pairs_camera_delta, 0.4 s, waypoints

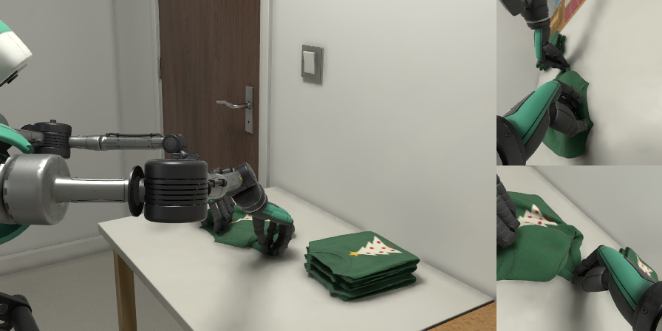R 46 187 1315, -3 93 36, 79 -20 58, 0, tips 16 39 125, 22 52 126, 3 49 125, -13 47 122, -28 49 109. L -93 149 1433, 11 91 40, -73 -20 66, 34, tips 14 -22 125, 21 -71 125, 4 -71 125, -12 -71 122, -28 -74 109. Base. Camera 593, 1 -95 -30

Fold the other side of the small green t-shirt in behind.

R: position x=+0 y=+2 z=+1 rotation rx=-0.1 ry=+0.0 rz=+0.2 grip=+1 thumb thumb_x=+5 thumb_y=+38 thumb_z=-20 index index_x=-2 index_y=-22 index_z=-10 middle middle_x=+1 middle_y=-9 middle_z=-5 ring ring_x=+0 ring_y=+0 ring_z=+0 little little_x=+0 little_y=+0 little_z=+0 | L: position x=+0 y=+4 z=+1 rotation rx=-0.2 ry=+0.0 rz=+0.1 grip=-13 thumb thumb_x=+1 thumb_y=-6 thumb_z=+0 index index_x=+0 index_y=+7 index_z=+0 middle middle_x=+0 middle_y=+8 middle_z=+0 ring ring_x=+0 ring_y=+8 ring_z=+0 little little_x=+0 little_y=+7 little_z=+0 | base forward=+0 left=+0 turn_left=+0.0
